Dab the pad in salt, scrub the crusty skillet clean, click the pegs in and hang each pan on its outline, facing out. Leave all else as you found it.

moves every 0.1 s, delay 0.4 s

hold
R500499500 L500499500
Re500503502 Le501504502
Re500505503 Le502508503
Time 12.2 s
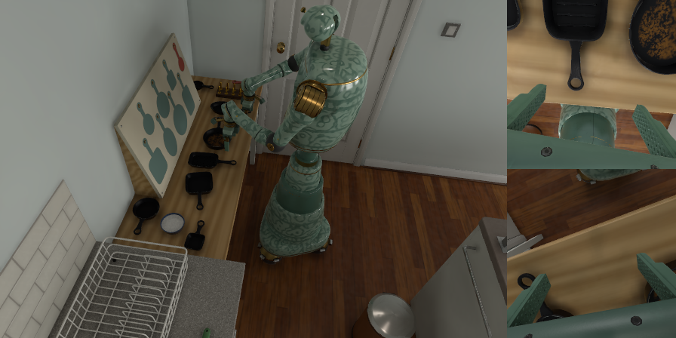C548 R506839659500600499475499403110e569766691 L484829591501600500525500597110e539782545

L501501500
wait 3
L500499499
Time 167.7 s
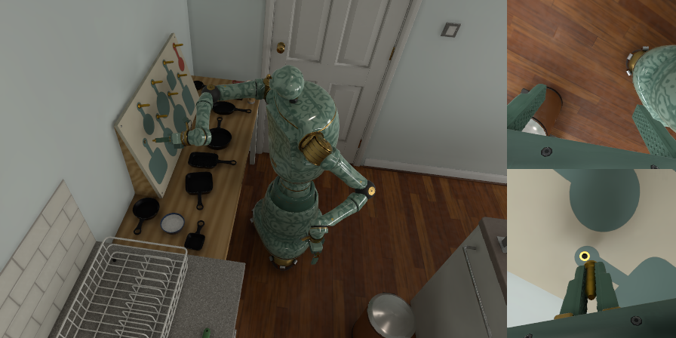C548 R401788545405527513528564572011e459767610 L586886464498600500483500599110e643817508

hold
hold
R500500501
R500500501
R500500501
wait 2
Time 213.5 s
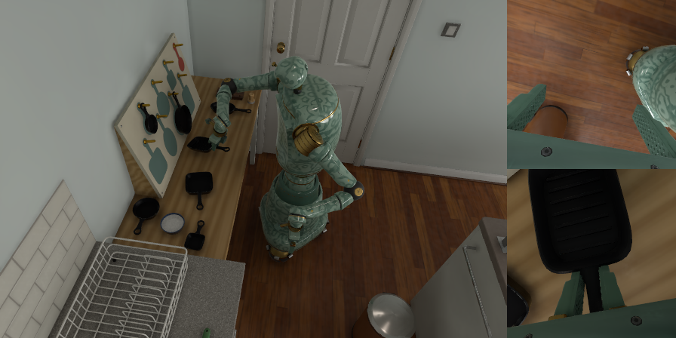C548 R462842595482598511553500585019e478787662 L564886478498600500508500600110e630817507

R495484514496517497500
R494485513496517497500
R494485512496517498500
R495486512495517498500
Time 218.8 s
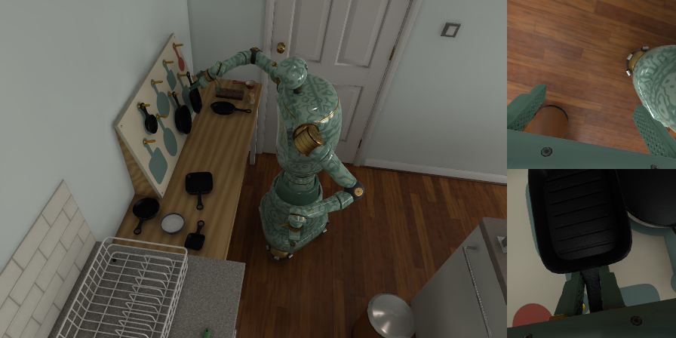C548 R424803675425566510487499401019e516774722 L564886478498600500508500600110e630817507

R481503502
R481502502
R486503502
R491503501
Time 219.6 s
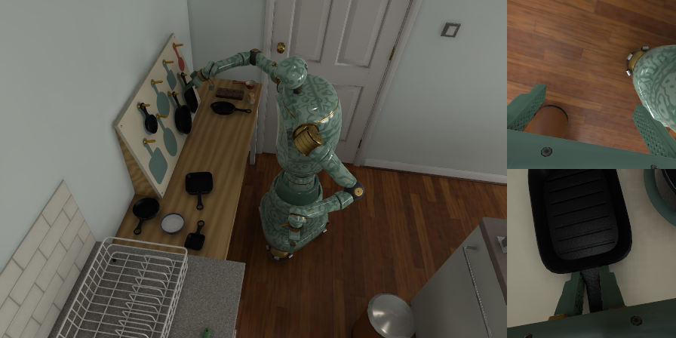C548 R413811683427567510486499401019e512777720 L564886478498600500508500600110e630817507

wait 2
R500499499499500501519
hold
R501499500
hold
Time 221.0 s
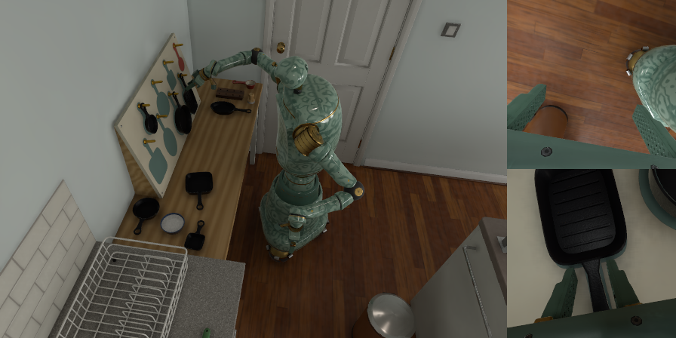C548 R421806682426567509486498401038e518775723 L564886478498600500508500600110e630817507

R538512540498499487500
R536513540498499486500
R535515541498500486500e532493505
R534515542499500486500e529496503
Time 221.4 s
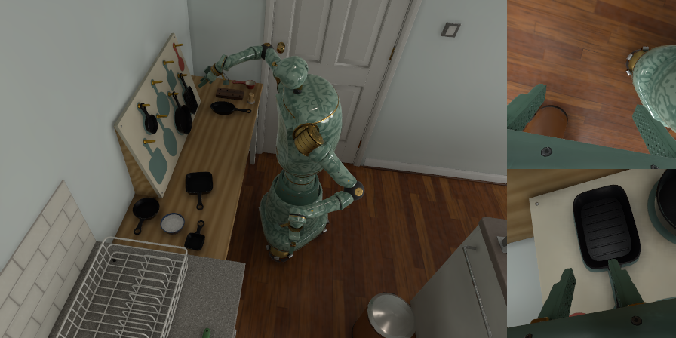C548 R439807693435575508486499401043e534770730 L564886478498600500508500600110e630817507

R533516543499499485500
R532517543498499484500
R531518543498500484500
R530518543499500484500
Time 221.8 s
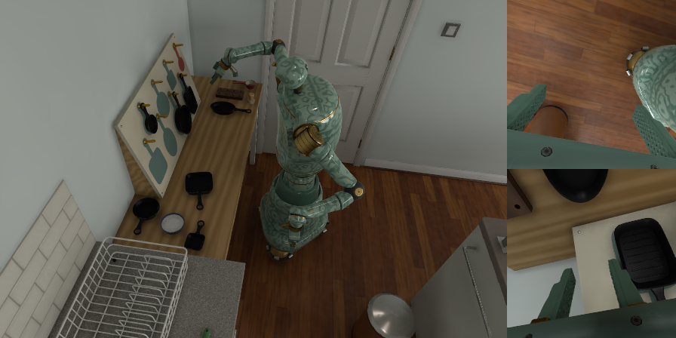C548 R453813710450587505487499401043e549766732 L564886478498600500508500600110e630817507

R529519543499500484500
R528520543499500484500
R528520543499500484500
R528521543499500485500
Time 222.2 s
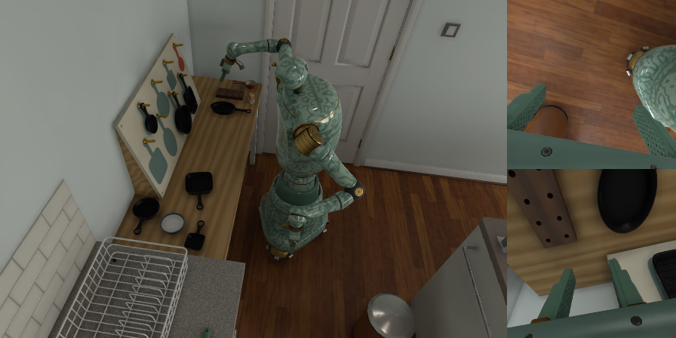C548 R467821728471596502488499401043e555764732 L564886478498600500508500600110e630817507

R528521542499499485500
R529521542499499485500
R528521540499500486500
R527520537500500488500
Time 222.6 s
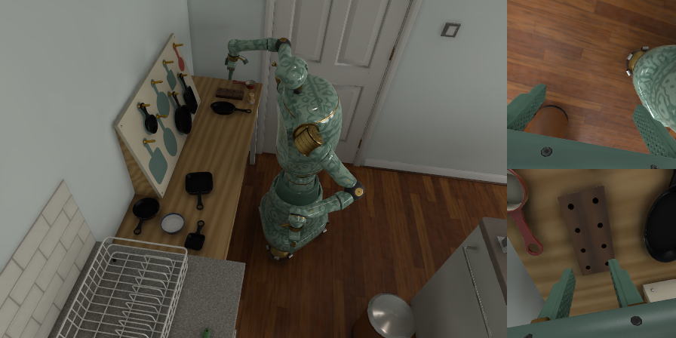C548 R478830746493600500488499401043e552764732 L564886478498600500508500600110e630817507

R523517531500500490500
R516512522500500493500
R509507513501500495500
R504503506
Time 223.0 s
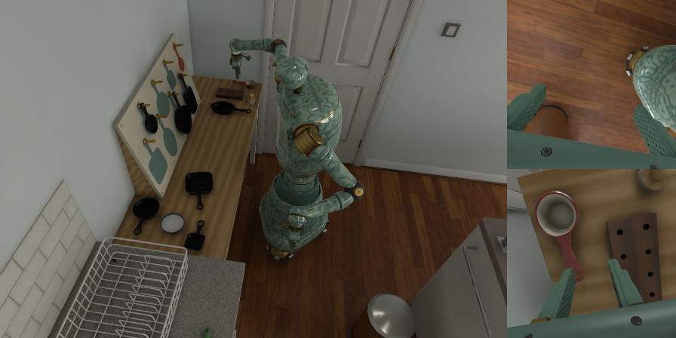C548 R490839763513599497489499401043e545767732 L564886478498600500508500600110e630817507

hold
hold
hold
hold
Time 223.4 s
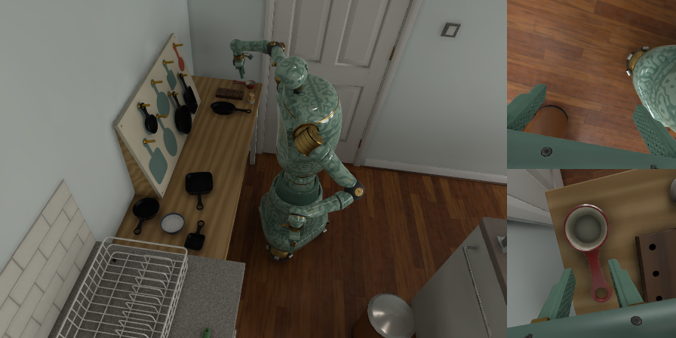C548 R495842770521598497489500401043e541770731 L564886478498600500508500600110e630817507

R499509499
R498519498
R499528497
R501530498
R505527499
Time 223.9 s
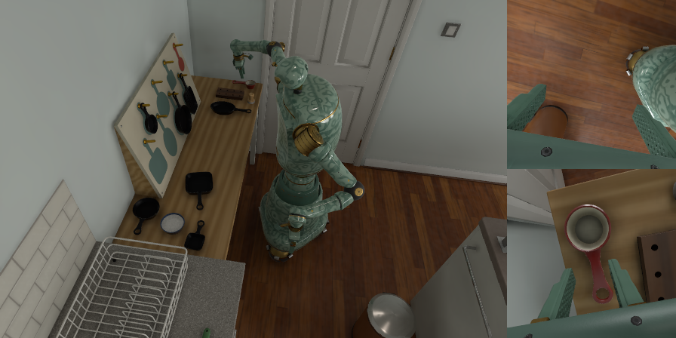C548 R495843770521598498489500401043e541770731 L564886478498600500508500600110e630817507

R506522499
R508515499
R509509499
R507507499
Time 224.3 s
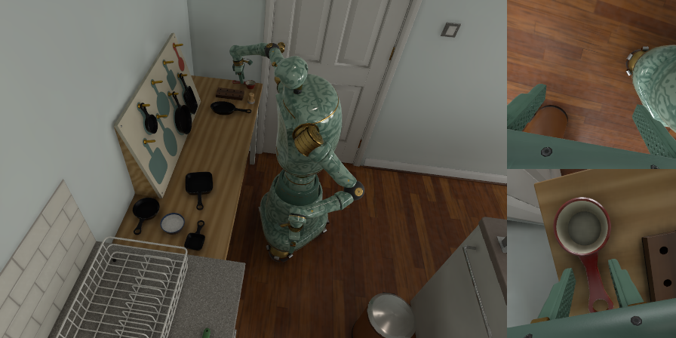C548 R495854769521598498489500401043e537773730 L564886478498600500508500600110e630817507

R504508499
hold
R501504500
R501504500500499500500
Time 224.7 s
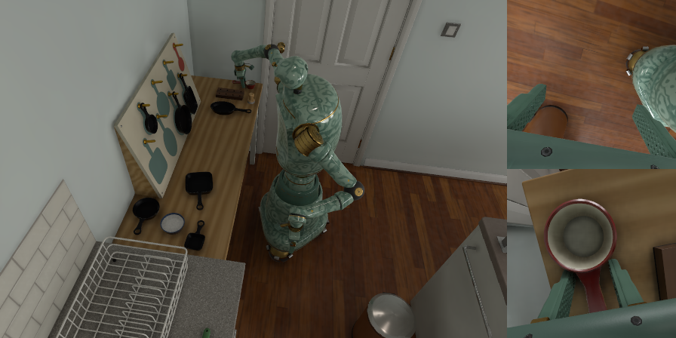C548 R498861769521598498489500401043e538773731 L564886478498600500508500600110e630817507

hold
hold
R501504500500500499460
R501504500500500499460
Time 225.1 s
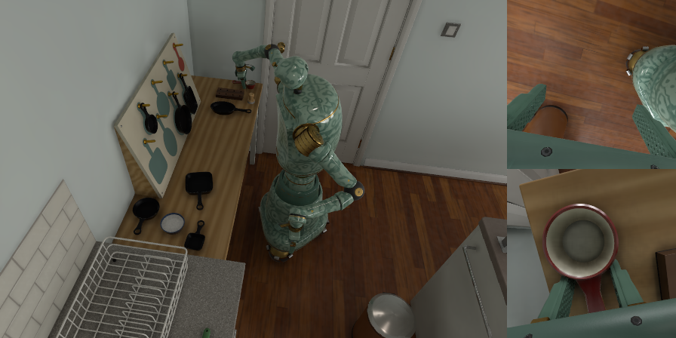C548 R499861769520598498489500401043e538773731 L564886478498600500508500600110e630817507

R501504500500500499466
hold
hold
hold
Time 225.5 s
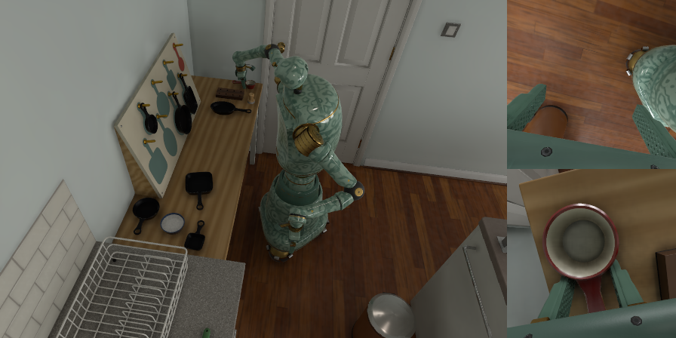C548 R499861769520598497489499401020e538773731 L564886478498600500508500600110e630817507

R500502500
R500495500
R500485500
R498475499501500501500
R494470495501500503500
R485467488501500508500e523487503
R476464481501500513500e527489503
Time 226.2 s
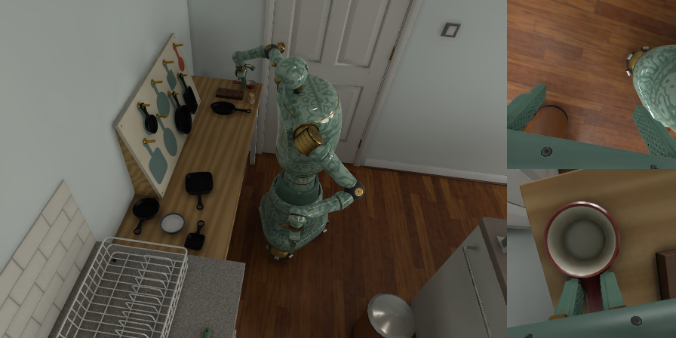C548 R499861769521598497489499401019e539772731 L564886478498600500508500600110e630817507

R471460476501500517500e528488502
R469458475501500518500
R468457474502501518500
R467458473502501519500
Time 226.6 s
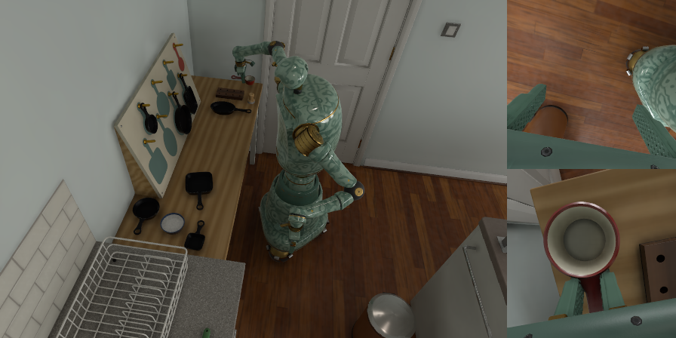C548 R494848765512599499489501401019e548767732 L564886478498600500508500600110e630817507

R467457473502500519500
R467456473502500519500
R467456473501500519500e507502500
R466457473501500519500
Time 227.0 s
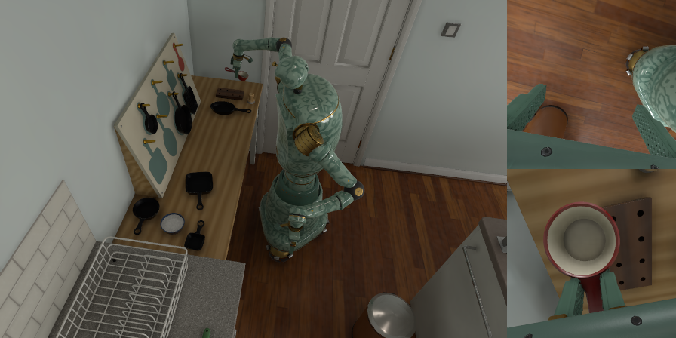C548 R481831755486599502488501401019e558763732 L564886478498600500508500600110e630817507

R466457474502500520500
R466458474503500520500
R465457474502500520500
R464458475502500519500
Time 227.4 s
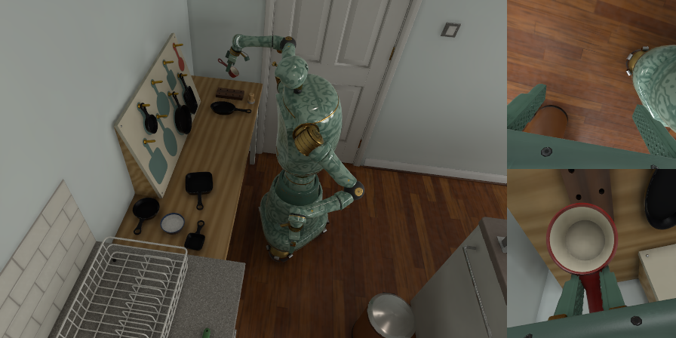C548 R467813743460591505488500401019e561762732 L564886478498600500508500600110e630817507

R463458476502501519500
R463458476503501519500
R464460478503500519500e477508500
R466463481502500518500
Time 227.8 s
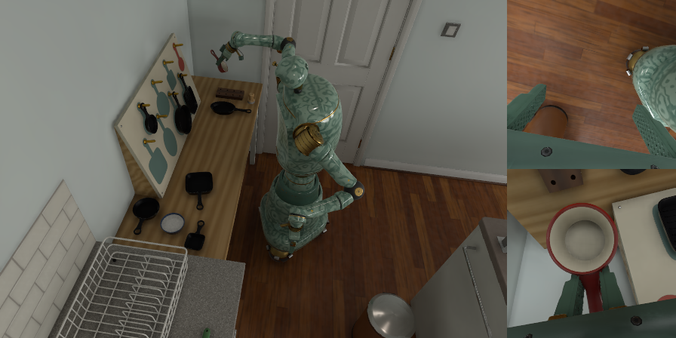C548 R452795733435576508487500401019e558763732 L564886478498600500508500600110e630817507

R473472486501500513500
R481480490501500509500
R491489495501500505500
hold
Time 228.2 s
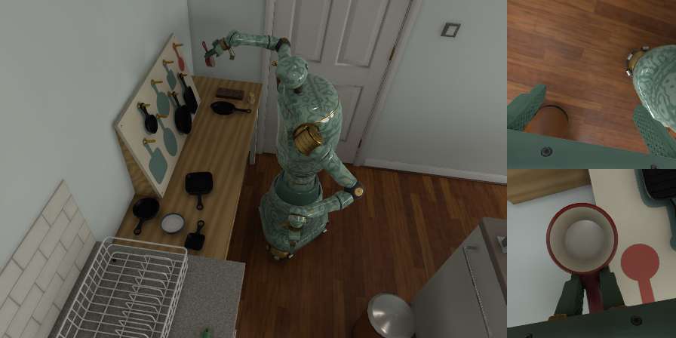C548 R436778723417555511487500401019e549766732 L564886478498600500508500600110e630817507

hold
hold
hold
hold
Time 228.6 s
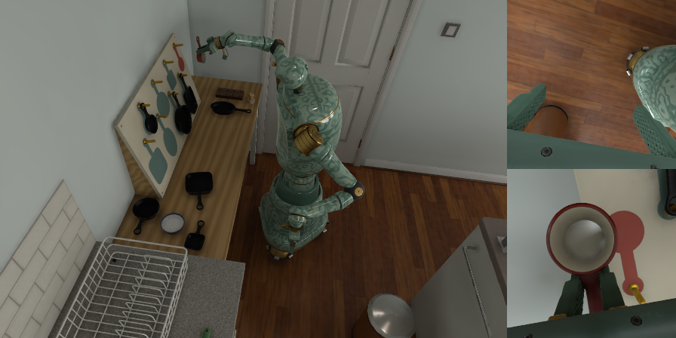C548 R429771719412545512486500401019e545766732 L564886478498600500508500600110e630817507

R501500500
hold
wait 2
R495498491500500499500
R488497482500500497500
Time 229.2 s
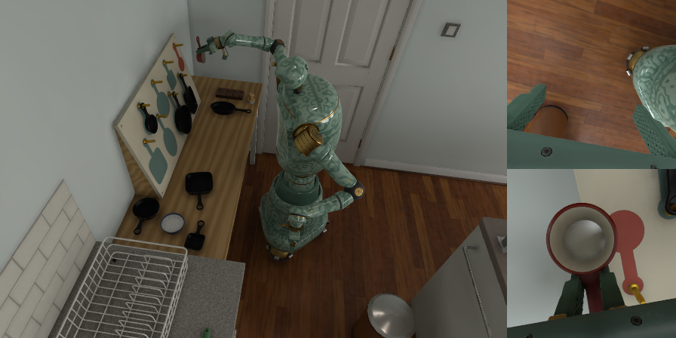C548 R429772719412546512486500401019e545766732 L564886478498600500508500600110e630817507

R482497473499501496500
R479497470499501495500
R479498474499500496500
R479500482500500497500
R479502492500500499500
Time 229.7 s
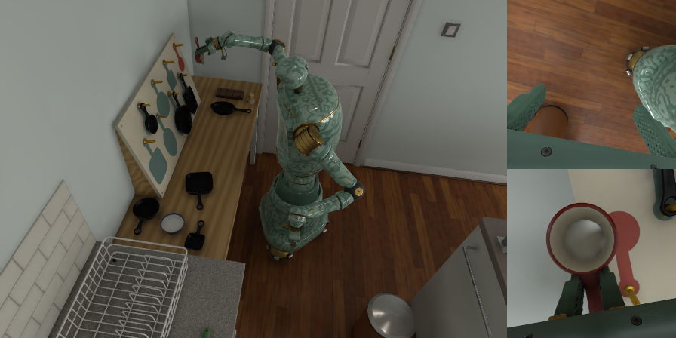C548 R426772715413548512486500401019e537767730 L564886478498600500508500600110e630817507

R479503499
R480504502
R481504503
R485505502500500500500
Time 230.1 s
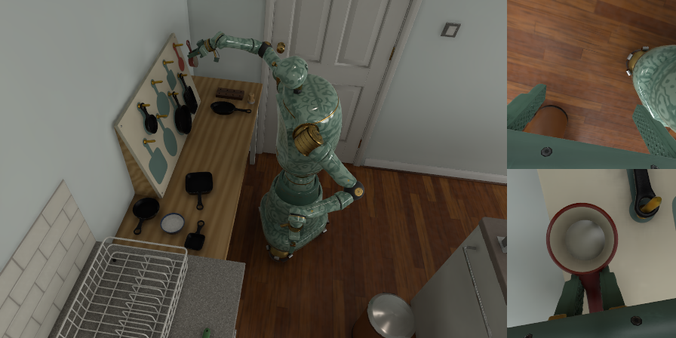C548 R416772705416554512486500401019e523769726 L564886478498600500508500600110e630817507

R490506502
R496503501
R500500501
hold
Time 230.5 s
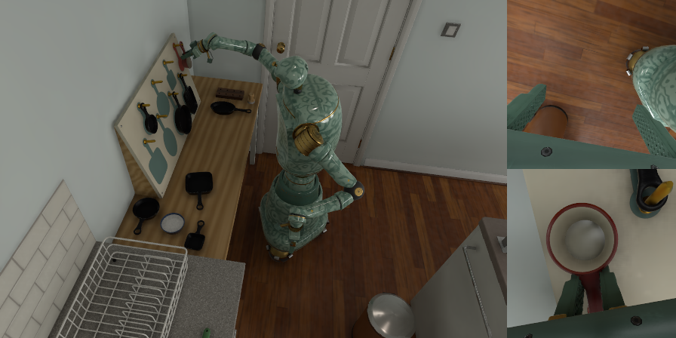C548 R407774706416554512486500401019e517770723 L564886478498600500508500600110e630817507

hold
hold
hold
hold
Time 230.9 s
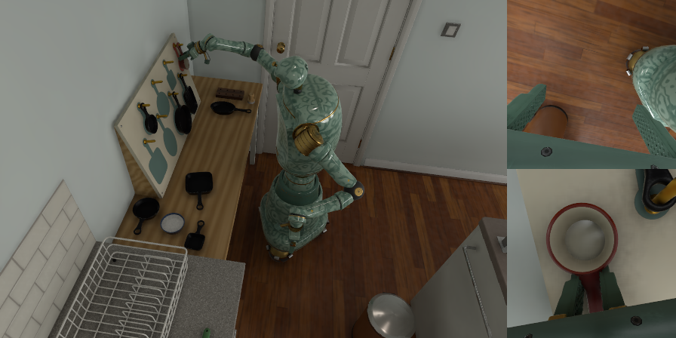C548 R405776706416554512486500401019e516771722 L564886478498600500508500600110e630817507

R501497500
hold
hold
hold
R500499500500500500519
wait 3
R505498499
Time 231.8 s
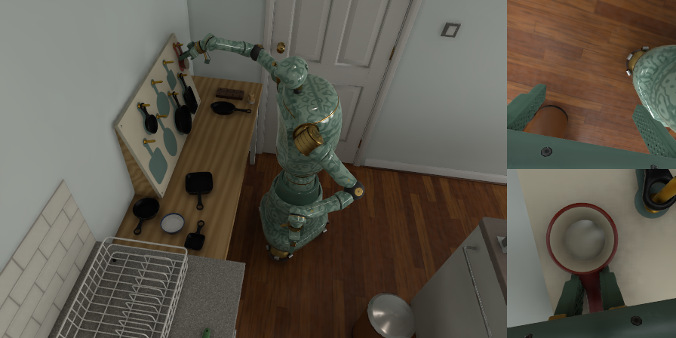C548 R405776706416554512486500401019e516771722 L564886478498600500508500600110e630817507

R514492498
R526486497
R538482495
R542487488500497498500
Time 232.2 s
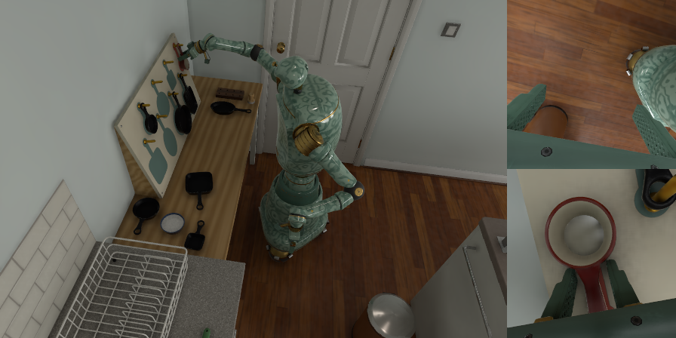C548 R406775706417554512486499401038e516771722 L564886478498600500508500600110e630817507

R538499478500492494500
R530510471499487490503
R523517468499485488500
R519519467500484488503
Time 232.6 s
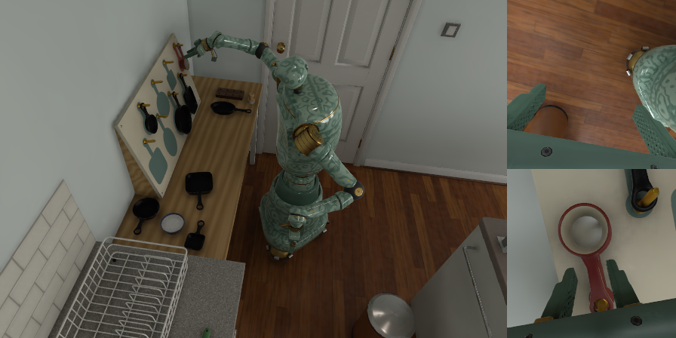C548 R420769704417554511487500401038e526768727 L564886478498600500508500600110e630817507

R517520466501484488500
R516520467502484488500
R516521468502484488500
R516522469502484489500
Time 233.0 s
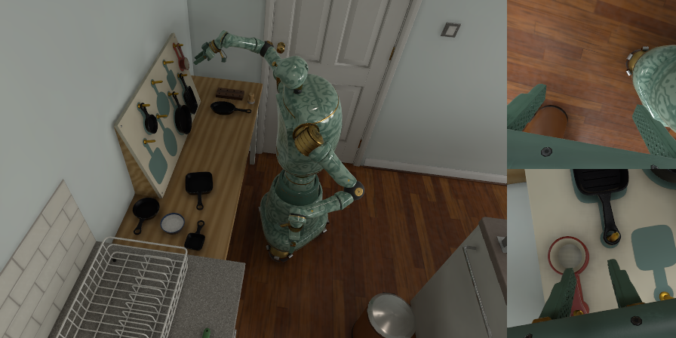C548 R431775691425566495507500400044e529768728 L564886478498600500508500600110e630817507

R515522469503484489500e487500495
R514522469504484489500e484499493
R513521469505484489500
R513522470506485489500
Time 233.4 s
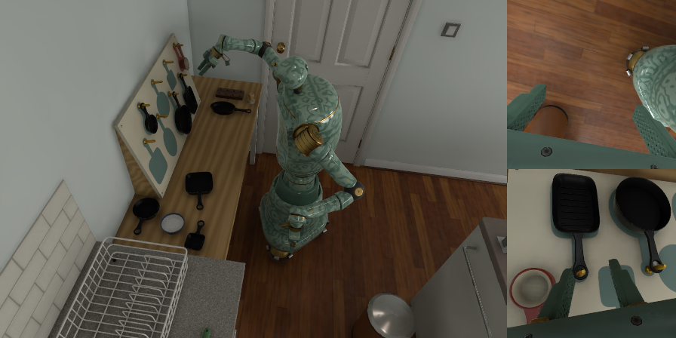C548 R437784677440577481530500405044e525769727 L564886478498600500508500600110e630817507

R512522471506485490500
R512523471506484491500
R512523472507484491500
R511523473508485491500
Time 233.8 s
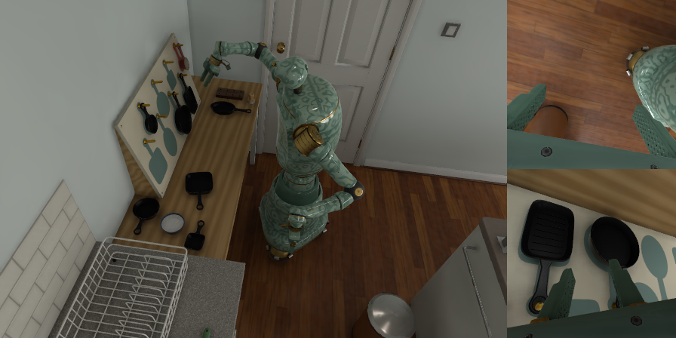C548 R443793664458587475551500414044e518769723 L564886478498600500508500600110e630817507

R510522473508485492500
R510523473508485492500
R510523473509484493500
R509522473509484493500
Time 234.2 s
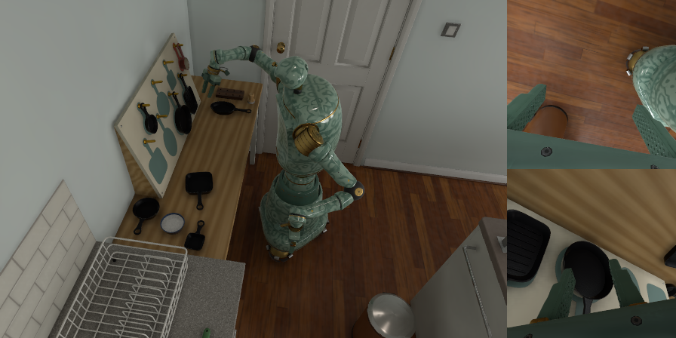C548 R448803652476594477570500428044e508771717 L564886478498600500508500600110e630817507

R509522473510485494500
R509522474510485495500
R509522474510485495500
R508522474510485496500
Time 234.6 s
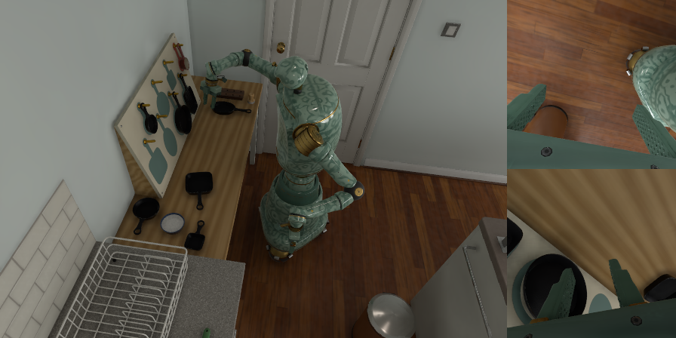C548 R452813641491598485584500446044e497773707 L564886478498600500508500600110e630817507

R508522474511484497500
R508522475511484497500
R508521475511485498500
R508521474511485499500
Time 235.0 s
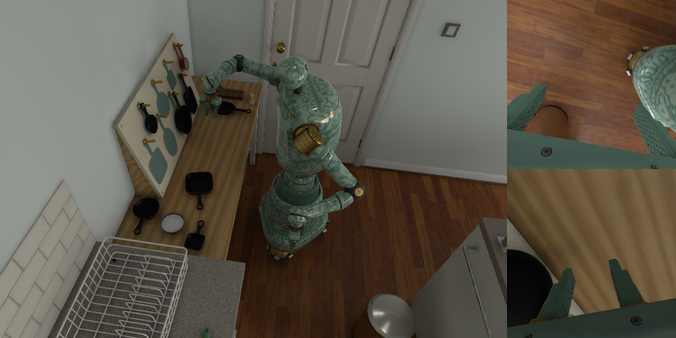C548 R456823629500600499594500466044e488775695 L564886478498600500508500600110e630817507

R507521474511485499500
R507520475511485499500
R508519476510485500500
R507516480508488501500
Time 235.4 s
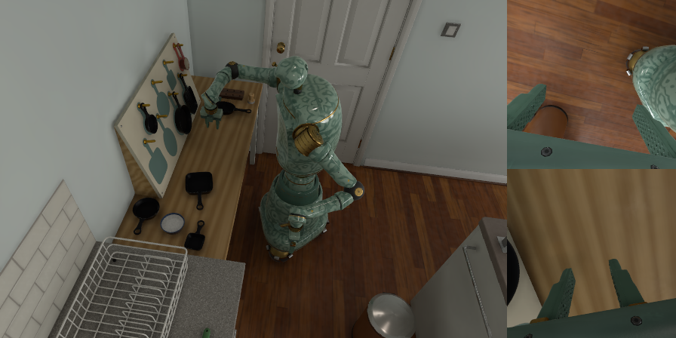C548 R459832619501599516599500489044e481777679 L564886478498600500508500600110e630817507

R505511485506491501500
R503506491504495501500
hold
R500500500500499500500
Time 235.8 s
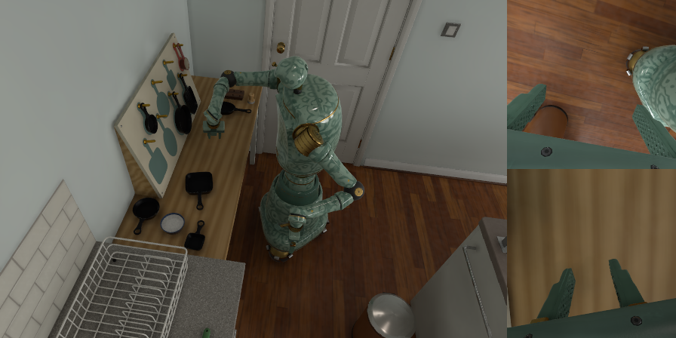C548 R462840609497595531600500510044e477780663 L564886478498600500508500600110e630817507

R500499500
hold
B501502500
B503509500
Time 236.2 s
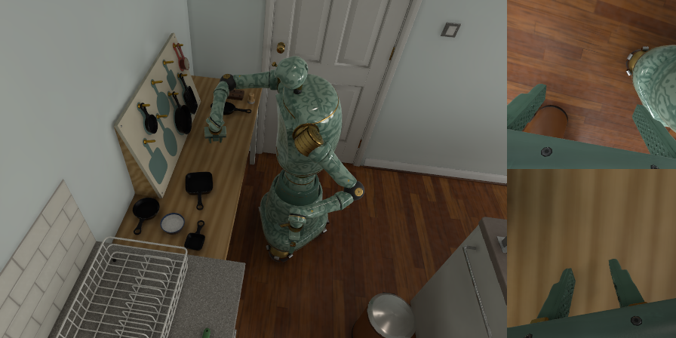C548 R463842606495594534599500515044e477781659 L564886478498600500508500600110e630817507

B506519500
B510530499
B513540499
B516548499
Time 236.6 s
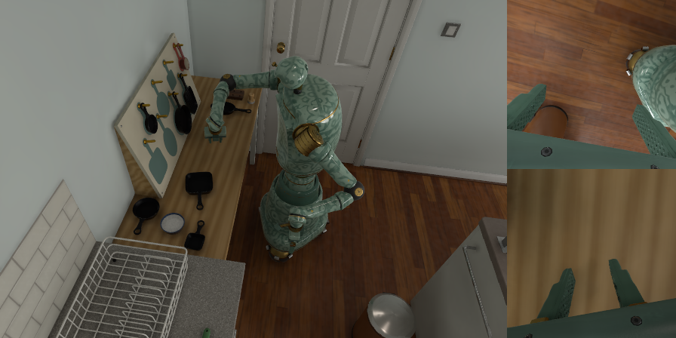C548 R462842605495594534599500515044e477781657 L564885477498600500508500600110e630817506

B518554499
B519559499
B521563499
B522565499
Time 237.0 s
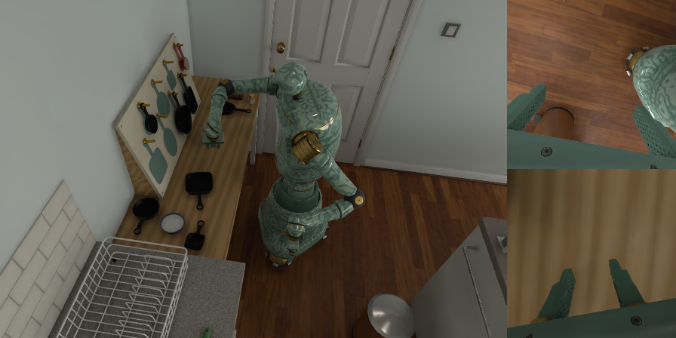C548 R460842589495594534599500515044e474781641 L561886460498600500508500600110e627817489

B522566499
B521564499
B519560499
B518556499
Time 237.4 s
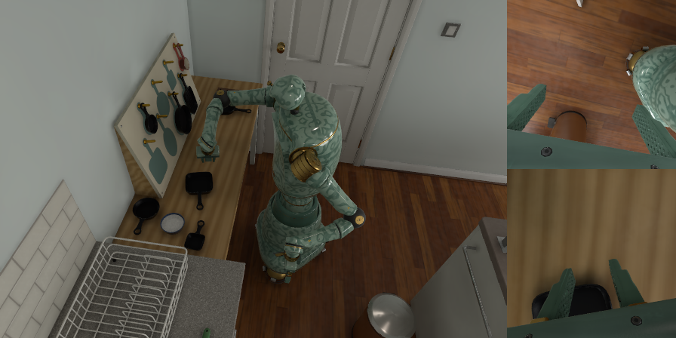C548 R455842562495594534599500515044e470781614 L556886433498600500508500600110e622817462

B516549499
B514541499
B511532500
B507523500
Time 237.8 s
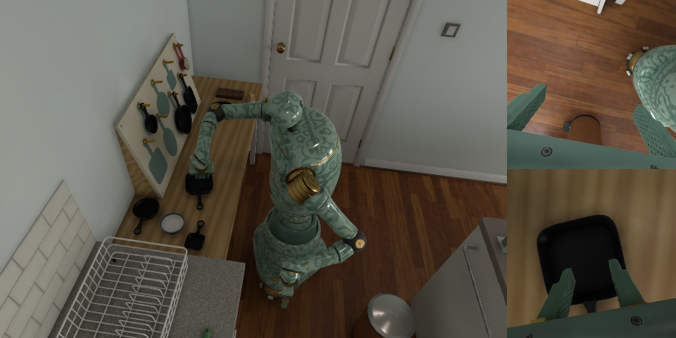C548 R451842535495594534599500514044e466781588 L551886406498600500509500600110e617817435

B504512500
hold
hold
hold
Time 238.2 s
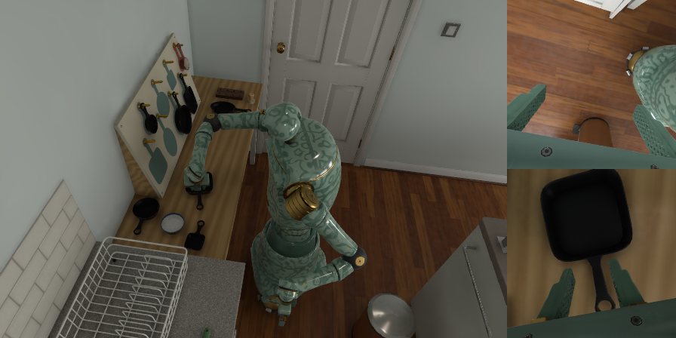C548 R448842520495594534599500514044e463781573 L548886391498600500509500600110e615817419

hold
hold
hold
hold
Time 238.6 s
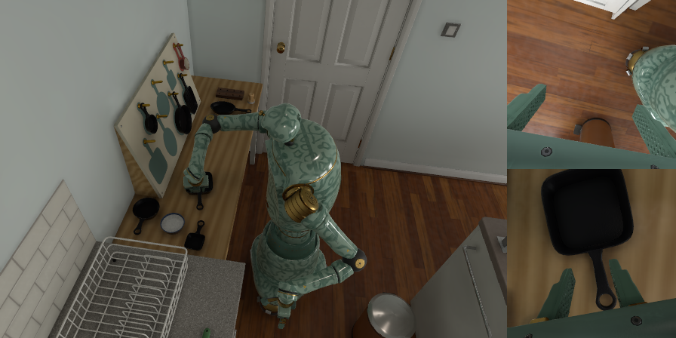C548 R448842520495594534599500514044e463781572 L548886391498600500509500600110e614817419

R502510501
R504521503
R504529506
R502531507
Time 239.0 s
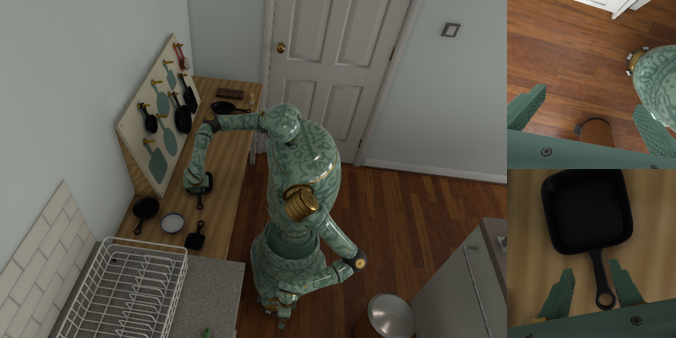C548 R448842520495594534599500514044e463781572 L548886390498600500509500600110e614817419

R501528509500499500500
R500521510
R499514511
R498509510
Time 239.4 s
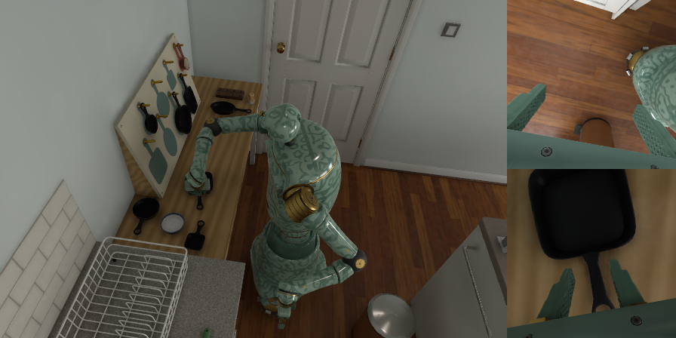C548 R449853521496594534599500514044e465789573 L548886390498600500509500600110e614817419

R499508508
R499508507
R499505504
hold
